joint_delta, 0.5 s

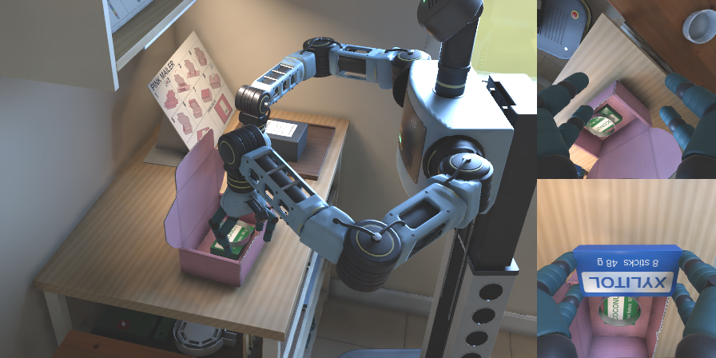R joints 80 46 -85 104 -98 92 76, 463 -177 129, -2 -4 -100, -95 31 1, 89, tips 18 -51 131, 19 54 131, -19 54 131, -19 -52 131. L joints 84 47 -71 99 -91 105 78, 485 204 236, -1 -1 -100, 90 44 -1, 69, tips 19 43 129, 19 -43 129, -19 -43 129, -19 43 129. Torso joints 764. Base. Camera 467 1172 1062, -3 -82 -58, -100 2 1

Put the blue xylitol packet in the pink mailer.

R502213483224474500543485t500516501i500474501m500474501r500524500 L500500500501501500501501t500500500i500500500m500500500r500501500 B500500500
